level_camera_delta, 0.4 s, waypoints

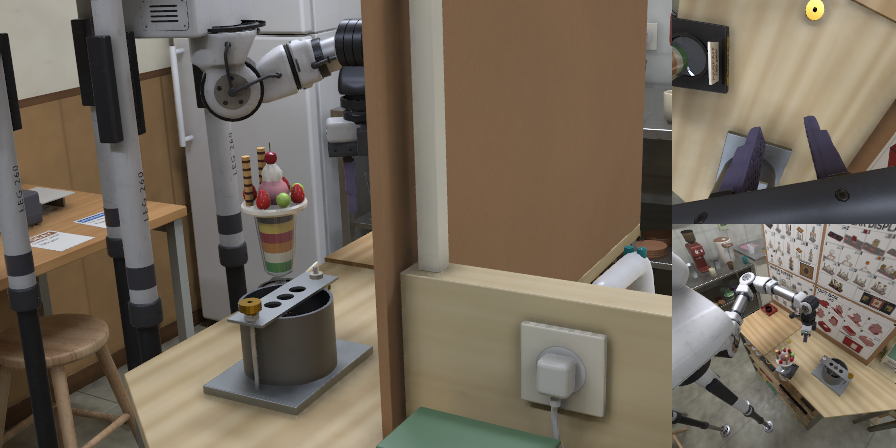R 27 378 1330, 0 100 -1, 100 0 3, 39. Base. Camera 551, -2 29 96, 100 6 0

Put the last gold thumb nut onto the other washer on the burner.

R558567595502452500500 B500500500
